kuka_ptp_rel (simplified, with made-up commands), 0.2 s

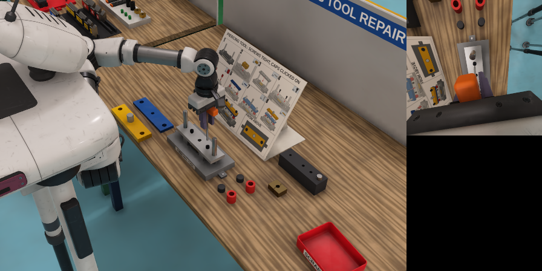R joints -75 108 82 120 71 87 -142, 641 84 169, 1 -1 -100, -99 -11 -1, 21. Torso joints 660. Base. Camera -26 -871 1140, 42 62 -66, 82 -57 -1

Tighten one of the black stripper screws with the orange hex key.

PTP_REL {A1 -0.06, A2 -0.04, A3 0.01, A4 0.00, A5 -0.03, A6 -0.06, A7 -0.07}
GRIP(0.0)
